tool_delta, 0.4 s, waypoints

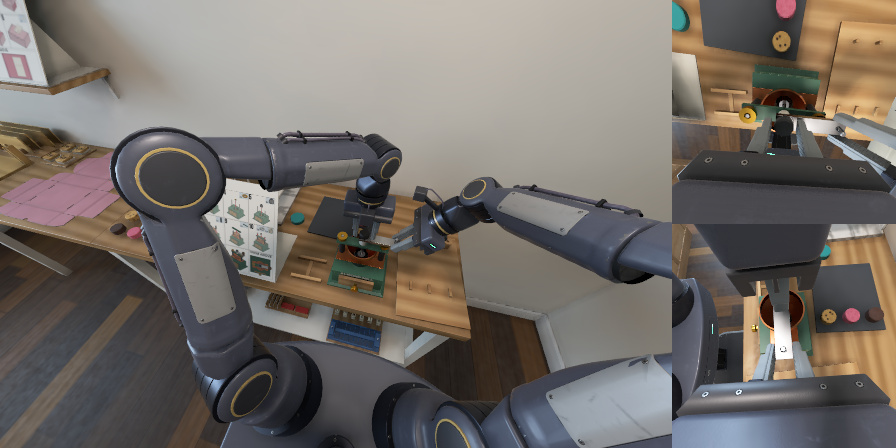R 158 477 339, -56 82 14, 25 0 97, 24. L 75 461 360, -1 100 -1, 97 1 -23, 35. Base. Camera 658, 0 76 65, 100 0 0

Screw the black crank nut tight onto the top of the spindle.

R500500500500500500497 L499499500500500391500
